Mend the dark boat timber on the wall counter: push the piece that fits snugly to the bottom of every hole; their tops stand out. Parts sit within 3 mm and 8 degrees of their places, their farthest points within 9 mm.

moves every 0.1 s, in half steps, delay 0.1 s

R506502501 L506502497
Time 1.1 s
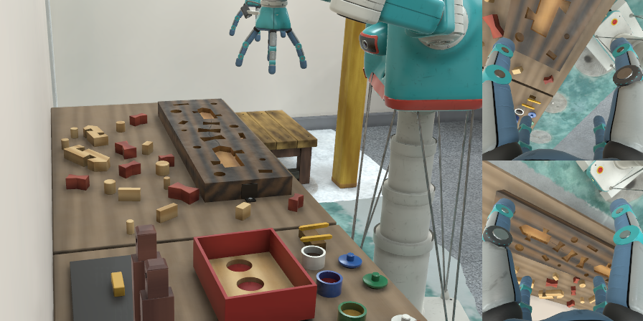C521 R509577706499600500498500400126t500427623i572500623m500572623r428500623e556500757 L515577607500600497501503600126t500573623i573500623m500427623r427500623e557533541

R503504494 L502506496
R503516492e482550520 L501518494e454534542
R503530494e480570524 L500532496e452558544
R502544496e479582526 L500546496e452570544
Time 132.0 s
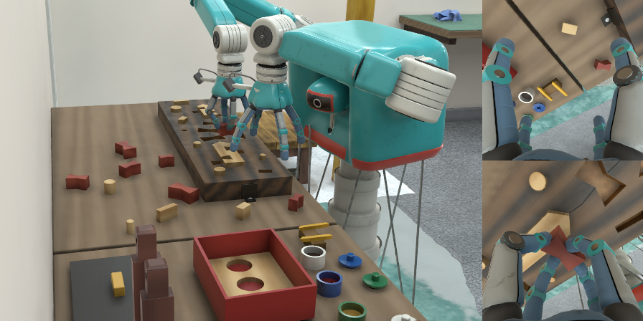C521 R493621626500600501596500529040t500474622i512500622m500528622r490500623e474544688 L512604546499600500461500592126t500573623i573500623m500427623r427500623e574568508

R520500476498504500500i470498477m499468483r532498475
Ri470498477m499468483r532498475
R504500496i470498477m499468483r532498475
Ri470498477m499468483r532498475
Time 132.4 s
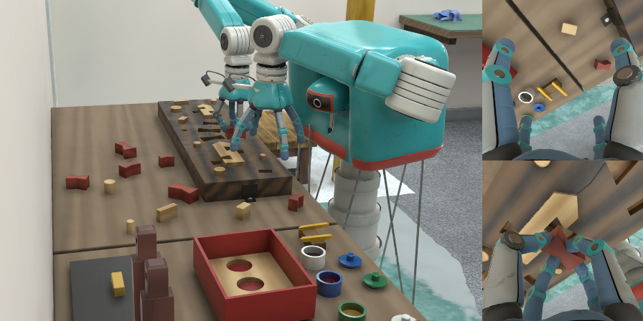C521 R495621624500600500596500527040t500474622i512500622m500528622r489500623e475544685 L512604547499600500461500592126t500573623i573500623m500427623r427500623e574568508

Ri470498477m499468483r532498475
Ri470498477m499468483r532498475
Ri470498477m499468483r532498475
R500500498i470498477m499468483r532498475
R500502498i470498477m499468483r532498475
Ri470498477m499468483r532498475
Ri470498478m498468483r532498475
Ri470498478m498468483r532498475
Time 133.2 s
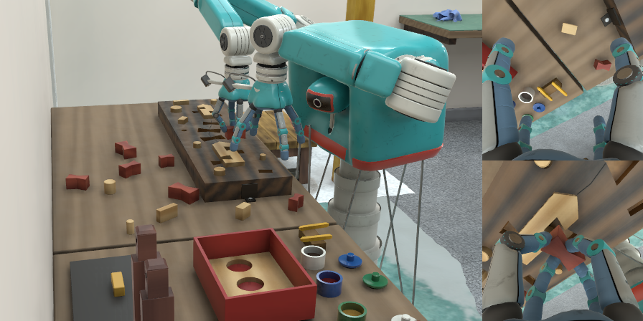C521 R495622624500600500596500527040t500474622i512500622m500528622r489500623e475544686 L512604546499600500461500592126t500573623i573500623m500427623r427500623e574568508

Ri470498477m498468483r532498475
R501510494506498499500i470498478m498468483r532498475
R501528490516498496500i470497478m498468483r532498475
R499536490519498494500i470497478m498468483r532498475
R499528492510500497500i470497478m498468483r532497475
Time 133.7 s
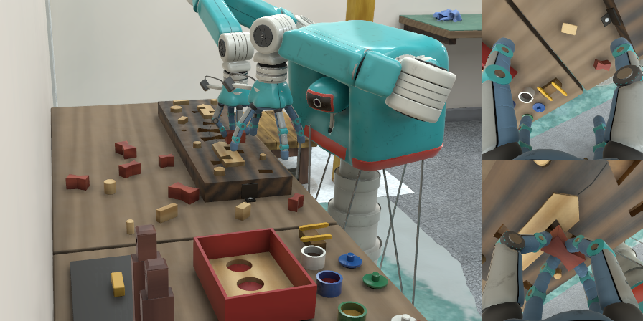C521 R495626622503600509596495528040t500474622i512500622m500528622r489500623e475548680 L512604546499600500460500592126t500573623i573500623m500427623r427500623e574568508

R498514496i470497478m498468483r532497475
R501506494i470497478m498468483r532497475
R499502492i470497478m498468483r532497475
R499502492496500502500i470497478m498468483r532497475
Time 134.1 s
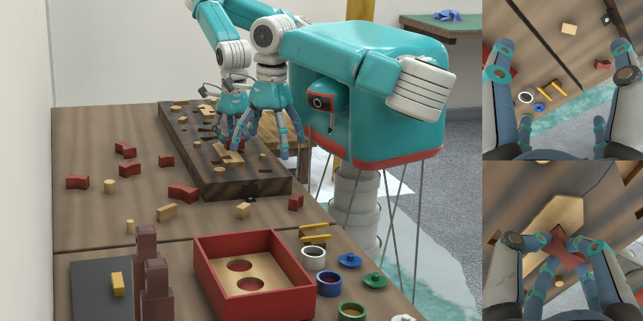C521 R495628622503599510596494528040t500475622i512500622m500528622r490500623e475550679 L512604546499600500461500592126t500573623i573500623m500427623r427500623e574568508

R501504494492500503500t500526486i469497476m498466481r533497473
R500504496489500505500t500529483i465498471m498463477r536498467
R502506498491500505500t500531480i463498466m498459473r539498462
R502510498495500506500t500533478i461498463m499458470r540498459
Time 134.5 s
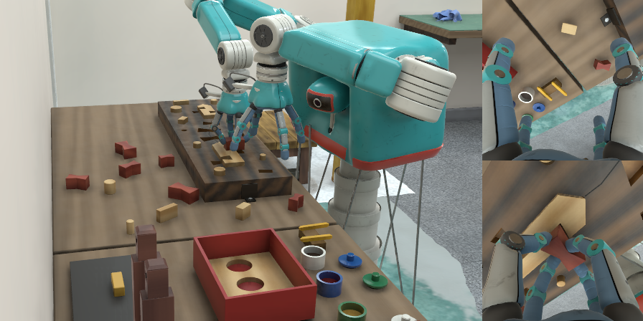C521 R495629622500600504596499528040t500475622i512500622m500528622r490500623e475549680 L512604547499600500461500592126t500573623i573500623m500427623r427500623e574568508

R502512500i462498464m499458471r539498460
R502512502498500504500t500532479i462498464m499459471r539498460
R502510502i462498464m499459471r539498460
R502508500t500528484i467497473m498464479r535497469
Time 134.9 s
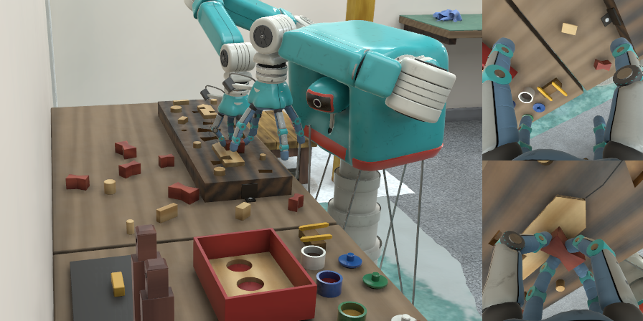C521 R495631622498600503596501528040t500475622i512500622m500528622r490500622e475549681 L512604546499600500461500592126t500573623i573500623m500427623r427500623e574568508

R502508498t500524487i471497479m498469484r531497475
R502506496498500500500t500525487i471497479m498469484r531497475
R502504496494500499500t500526485i469497476m498467482r533497472e494494524
R502504496492500497500t500529482i466497471m498463478r536497467
